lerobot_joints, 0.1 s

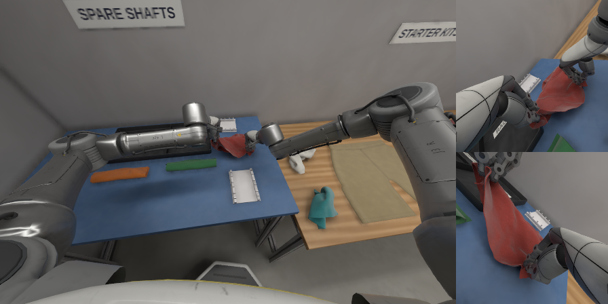R joints 85 40 -118 95 24 -31 100, 696 -57 36, 3 1 -100, 90 44 4, 0, tips 18 46 131, 25 52 135, 5 49 135, -12 52 131. L joints 55 47 -64 115 34 -73 67, 661 114 134, 3 -1 -100, -97 22 -3, 0, tips 17 -42 135, 25 -55 136, 8 -54 135, -11 -52 132. Torso joints 837. Base. Head 5 48. Camera 136 7 633, 66 6 -75, 9 -100 0
{"right_j1.pos": 85.4, "right_j2.pos": 39.6, "right_j3.pos": -118.5, "right_j4.pos": 95.1, "right_j5.pos": 23.7, "right_j6.pos": -30.7, "right_j7.pos": 99.7, "right_grip.pos": 0, "right_thumb_x.pos": 18.1, "right_thumb_y.pos": 46.0, "right_thumb_z.pos": 131.2, "right_index_x.pos": 25.5, "right_index_y.pos": 51.6, "right_index_z.pos": 134.9, "right_middle_x.pos": 5.4, "right_middle_y.pos": 49.0, "right_middle_z.pos": 134.6, "right_ring_x.pos": -11.6, "right_ring_y.pos": 51.5, "right_ring_z.pos": 130.9, "left_j1.pos": 55.4, "left_j2.pos": 47.2, "left_j3.pos": -64.2, "left_j4.pos": 114.6, "left_j5.pos": 34.2, "left_j6.pos": -73.3, "left_j7.pos": 67.0, "left_grip.pos": 0, "left_thumb_x.pos": 17.0, "left_thumb_y.pos": -42.1, "left_thumb_z.pos": 135.3, "left_index_x.pos": 25.4, "left_index_y.pos": -54.5, "left_index_z.pos": 135.9, "left_middle_x.pos": 7.9, "left_middle_y.pos": -54.4, "left_middle_z.pos": 134.7, "left_ring_x.pos": -11.2, "left_ring_y.pos": -51.7, "left_ring_z.pos": 131.6, "t1.pos": 836.7, "forward.pos": 0.0, "left.pos": 0.0, "turn_left.pos": 0.0, "pan.pos": 5.0, "tilt.pos": 48.0}

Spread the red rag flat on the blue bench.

{"right_j1.pos": 87.4, "right_j2.pos": 40.3, "right_j3.pos": -119.4, "right_j4.pos": 96.6, "right_j5.pos": 24.8, "right_j6.pos": -30.5, "right_j7.pos": 99.9, "right_grip.pos": 0, "right_thumb_x.pos": 21.0, "right_thumb_y.pos": 74.8, "right_thumb_z.pos": 115.1, "right_index_x.pos": 18.1, "right_index_y.pos": 29.7, "right_index_z.pos": 123.0, "right_middle_x.pos": 4.7, "right_middle_y.pos": 38.9, "right_middle_z.pos": 127.8, "right_ring_x.pos": -11.6, "right_ring_y.pos": 51.4, "right_ring_z.pos": 130.9, "left_j1.pos": 55.5, "left_j2.pos": 47.3, "left_j3.pos": -64.2, "left_j4.pos": 114.7, "left_j5.pos": 34.3, "left_j6.pos": -73.4, "left_j7.pos": 67.0, "left_grip.pos": 0, "left_thumb_x.pos": 23.1, "left_thumb_y.pos": -86.1, "left_thumb_z.pos": 111.2, "left_index_x.pos": 19.0, "left_index_y.pos": -31.2, "left_index_z.pos": 123.9, "left_middle_x.pos": 5.6, "left_middle_y.pos": -43.9, "left_middle_z.pos": 128.7, "left_ring_x.pos": -11.2, "left_ring_y.pos": -52.3, "left_ring_z.pos": 131.6, "t1.pos": 834.8, "forward.pos": 0.0, "left.pos": 0.0, "turn_left.pos": 0.0, "pan.pos": 5.0, "tilt.pos": 48.0}
